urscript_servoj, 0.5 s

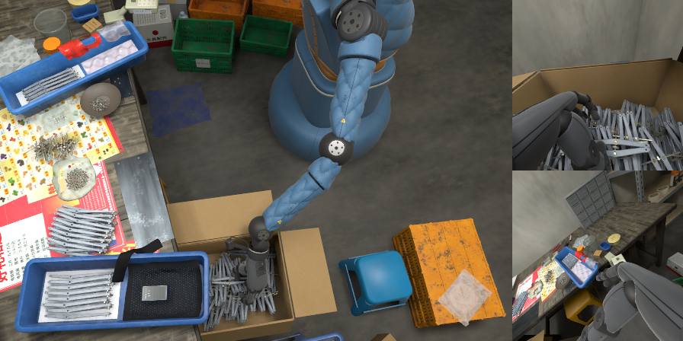R joints 126 40 -69 136 -111 90 -15, 551 -53 927, 36 79 -50, 71 -58 -40, 96, tips 17 -13 122, 29 106 123, 6 107 125, -18 107 121. L joints 66 55 -57 42 31 -40 119, 668 722 473, 50 2 -86, 10 -99 3, 23, tips 17 -18 109, 26 -72 109, 6 -44 69, -13 -41 62. Torso joints 68. Camera 688 880 1706, -14 -38 -92, -95 32 1
servoj([2.2027, 0.7005, -1.2039, 2.3687, -1.9306, 1.5649, -0.2601]) # right
rq_move(0) # right
set_thumb([0.017, -0.013, 0.122]) # right
set_index([0.029, 0.106, 0.123]) # right
set_middle([0.006, 0.107, 0.125]) # right
set_ring([-0.018, 0.107, 0.121]) # right
servoj([1.1477, 0.9564, -0.9997, 0.7287, 0.5424, -0.7018, 2.0701]) # left
rq_move(193) # left
set_thumb([0.017, -0.018, 0.109]) # left
set_index([0.026, -0.072, 0.109]) # left
set_middle([0.006, -0.044, 0.069]) # left
set_ring([-0.013, -0.041, 0.062]) # left
set_torso([0.068])

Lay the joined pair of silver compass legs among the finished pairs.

servoj([1.1199, 1.0455, -0.9797, 0.8892, 0.5450, -0.7754, 2.1070]) # left
rq_move(190) # left
set_thumb([0.017, -0.018, 0.107]) # left
set_index([0.026, -0.075, 0.109]) # left
set_middle([0.006, -0.043, 0.075]) # left
set_ring([-0.013, -0.040, 0.067]) # left
